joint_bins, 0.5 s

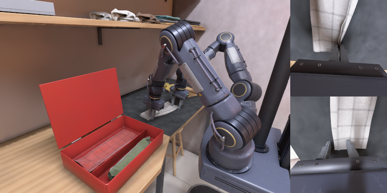R joints 29 36 43 118 -65 52 -28, 420 -188 16, 12 -2 -99, 99 -11 12, 42. L joints -20 45 5 100 -36 43 -47, 471 33 15, 12 -2 -99, -98 14 -12, 5. Torso joints 441. Base. Camera 56 736 471, 51 -77 -38, -83 -56 2

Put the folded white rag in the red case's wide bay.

126 125 125 132 118 120 137 48 128 128 128 128 128 128 128 16 128 128 128 128
